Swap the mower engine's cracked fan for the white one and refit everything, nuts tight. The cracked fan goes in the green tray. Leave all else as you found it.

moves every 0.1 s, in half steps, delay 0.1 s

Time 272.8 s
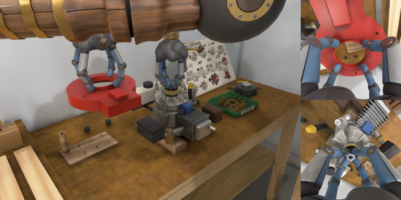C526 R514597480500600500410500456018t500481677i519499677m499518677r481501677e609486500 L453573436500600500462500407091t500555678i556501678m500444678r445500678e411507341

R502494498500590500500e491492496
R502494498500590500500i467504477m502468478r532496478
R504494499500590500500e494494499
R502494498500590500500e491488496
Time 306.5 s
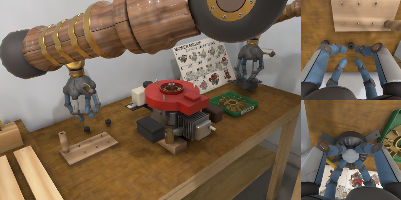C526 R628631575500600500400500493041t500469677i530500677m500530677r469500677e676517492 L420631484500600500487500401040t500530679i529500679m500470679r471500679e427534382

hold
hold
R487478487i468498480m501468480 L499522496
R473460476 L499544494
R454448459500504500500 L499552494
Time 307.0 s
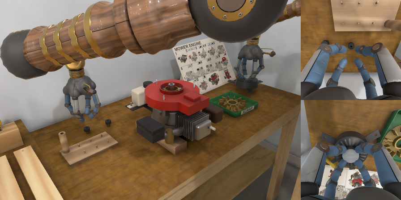C526 R627630574500600500400500493041t500469677i530500677m500530677r469500677e677516492 L419633484500600500487500401040t500530679i529500679m500470679r471500679e427535382

R435444443500506500500e497460505 L499548494
R426442437500504500500e490452506 L501542496e514518511
R422440434500504500500e486456507 L501536496t500498500i497500500m500503500r503500500e515516518
R422438434500506500500e482460508 L498520498t500492500i491500500m500509500r508500500
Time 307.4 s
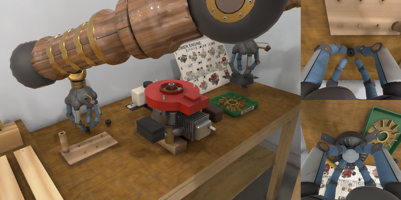C526 R614619563500600501400500496041t500469677i530500677m501530677r469500677e679506491 L420644483500600500487500401040t500530679i529500679m500470679r471500679e430541383

R422438434e477462509 L500508498t500488500i488500500m500512500r512500500
R423440432498504502500e473464510 Lt500491500i492500500m500509500r509500500
R425440432498506502500e467462511 Lt500494497i489500495m500511495r511500495
R422440434500506500500e463468512 Lt500486490i476500484m500524484r523501484
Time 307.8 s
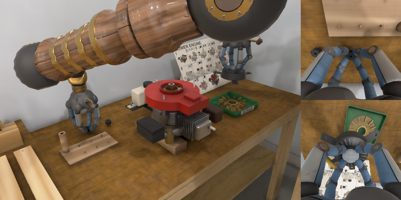C526 R595604547500600501400500501041t500469677i530500677m501530677r469500677e675492493 L419647483500600500487500401023t500521680i521500680m500478680r479499680e431542384

R422440434500504500500e461468512 Lt500477484i465500474m500535474r535501475
R422440434498504502500e459468511 L498488498t500476484i464499474m500535475r535500475
R422440434498506502500e452468512 L501478496i465499475m499533476
R424440434500506500500e448468511 L501464496
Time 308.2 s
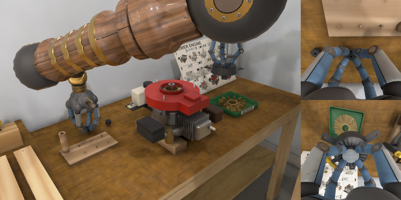C526 R580593535500600501400500504041t500469677i530500677m501530677r469500677e670486494 L419646483500600500487500401019t500520678i519501678m500481678r480500678e430542384

R425440432500504500500e446470511 L500458498
R425444432498504500500e444474510 L500458498
R422448434498506502500e441474510 L500464498
R419458431500504502500e432478510 L500480498
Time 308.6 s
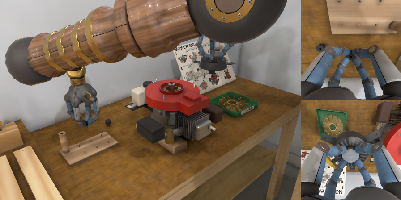C526 R563581521501600500400501508041t500469677i530500677m501530677r469500677e659478496 L419638483500600500487500401019t500520677i519500678m500481678r480500678e428538382

R417466429500504500500e426484510 L502492498
R416478426500504500500e418494511
R414486426500506500500e414500510
R414492426500506502500e410502507
